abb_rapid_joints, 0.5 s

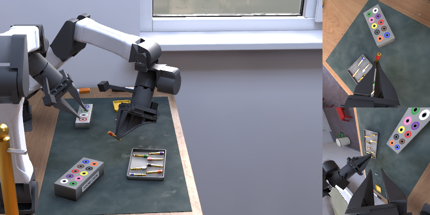R joints 78 -2 102 68 127 -21, 228 -66 178, 62 4 -78, -78 -7 -62, 23. L joints 38 46 55 79 58 53, 326 -62 96, -34 -41 -85, -31 90 -31, 5. Camera 135 -1302 767, 22 88 -43, 97 -24 1
T_ROB_R: MoveAbsJ [77.9,-2.1,102.2,67.8,127.0,-21.1], vmax, fine, tool0;
T_ROB_R: g_MoveTo 23.5;
T_ROB_L: MoveAbsJ [38.2,46.1,55.4,79.1,57.8,52.5], vmax, fine, tool0;
T_ROB_L: g_MoveTo 5.0;

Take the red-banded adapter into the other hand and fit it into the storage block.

T_ROB_R: MoveAbsJ [77.8,-1.4,109.1,57.2,129.1,-33.4], vmax, fine, tool0;
T_ROB_L: MoveAbsJ [37.4,37.5,73.4,71.5,50.6,59.4], vmax, fine, tool0;
T_ROB_L: g_MoveTo 0.3;
